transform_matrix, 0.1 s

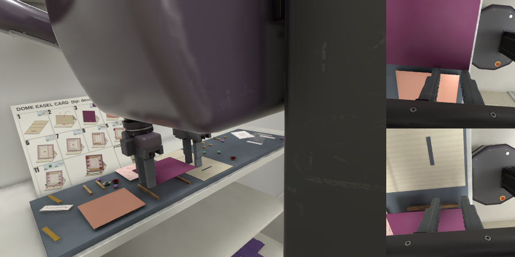R 349 -200 974, 0 1 -100, -100 1 0, 31. L 349 -50 974, 0 -1 -100, -100 0 0, 30. Base. Camera -131 188 1221, 75 -62 -24, -65 -75 -8
right matrix: -0.006 -1.000 -0.001 0.349 -1.000 0.006 0.014 -0.200 -0.014 0.001 -1.000 0.974; gripper: 0.031
left matrix: -0.002 -1.000 -0.001 0.349 -1.000 0.002 -0.006 -0.050 0.006 0.001 -1.000 0.974; gripper: 0.030
base: 0.000 0.000 0.000

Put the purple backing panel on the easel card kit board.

right matrix: -0.007 -1.000 -0.001 0.349 -1.000 0.007 0.029 -0.193 -0.029 0.001 -1.000 0.975; gripper: 0.030
left matrix: -0.004 -1.000 0.000 0.349 -1.000 0.004 -0.026 -0.052 0.026 0.000 -1.000 0.975
